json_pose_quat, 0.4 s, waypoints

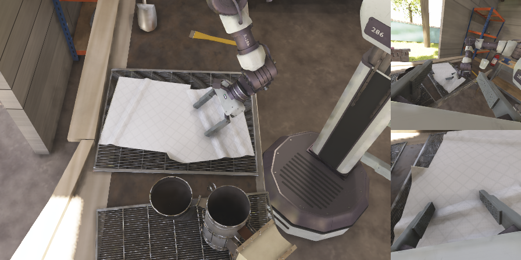R 505 -321 24, 66 -33 -67, -44 -90 1, 104. L 488 137 418, 5 -99 -11, -100 -5 -4, 104. Camera 1034 143 1056, -39 -37 -84, -71 70 3
{"right": {"position": [0.505, -0.321, 0.024], "rotation": [0.094, 0.891, -0.207, 0.393], "gripper": 0.104}, "left": {"position": [0.488, 0.137, 0.418], "rotation": [0.450, 0.529, -0.523, 0.493], "gripper": 0.104}}

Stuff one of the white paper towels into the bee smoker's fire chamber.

{"right": {"position": [0.505, -0.321, 0.020], "rotation": [0.095, 0.890, -0.211, 0.393]}, "left": {"rotation": [0.450, 0.529, -0.524, 0.493]}}
